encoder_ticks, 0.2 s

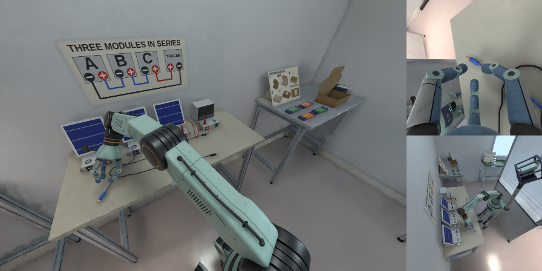R joints -6 50 46 36 89 63, 578 212 930, -27 58 -77, 36 -68 -64, 31, tips 0 -24 147, 20 12 146, -20 12 146. Torso joints 183. Base. Camera 38 149 1443, 54 -55 -63, -71 -70 0
1983,2611,2569,2461,3063,2768,31,0,-24,147,20,12,146,-20,12,146,183,0,0,2048

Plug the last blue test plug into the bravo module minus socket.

1990,2640,2559,2502,3089,2763,31,0,-24,146,20,12,146,-20,12,146,183,0,0,2048
